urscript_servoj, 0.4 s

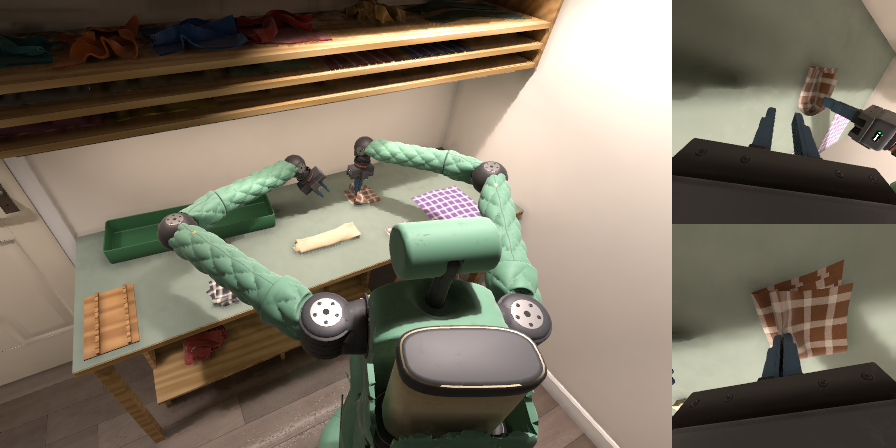R joints 100 13 -103 74 106 -80 -146, 891 93 58, -3 7 -100, 40 -91 -8, 2. L joints 94 59 -93 104 107 -53 -116, 825 242 88, 26 -57 -78, 32 -72 62, 24. Torso joints 455. Base. Camera -417 268 1045, 73 -5 -68, -3 -100 4
servoj([1.7442, 0.2309, -1.7914, 1.2889, 1.8427, -1.3958, -2.5419]) # right
rq_move(251) # right
servoj([1.6369, 1.0241, -1.6276, 1.8156, 1.8642, -0.9317, -2.0239]) # left
rq_move(199) # left
set_torso([0.455])
set_base([0.000, 0.000, 0.0000])

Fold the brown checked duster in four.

servoj([1.7834, 0.1537, -1.8805, 1.2947, 1.7466, -1.4394, -2.4607]) # right
rq_move(255) # right
servoj([1.6699, 1.0648, -1.6360, 1.8276, 1.8584, -1.0354, -2.0342]) # left
rq_move(192) # left
set_torso([0.456])
set_base([0.000, 0.000, -0.0005])
